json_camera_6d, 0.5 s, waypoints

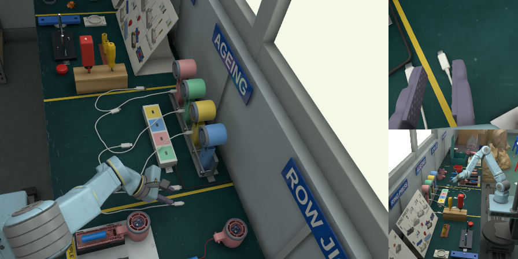R -76 209 1076, 74 45 50, -6 78 -62, 29. Base. Camera 1033, 16 -62 -77
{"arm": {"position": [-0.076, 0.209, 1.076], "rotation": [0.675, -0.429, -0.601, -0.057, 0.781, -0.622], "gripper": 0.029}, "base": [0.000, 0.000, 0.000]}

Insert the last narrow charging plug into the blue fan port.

{"arm": {"position": [-0.053, 0.234, 1.121], "rotation": [0.676, -0.420, -0.605, -0.076, 0.777, -0.625], "gripper": 0.028}, "base": [0.000, 0.000, 0.000]}
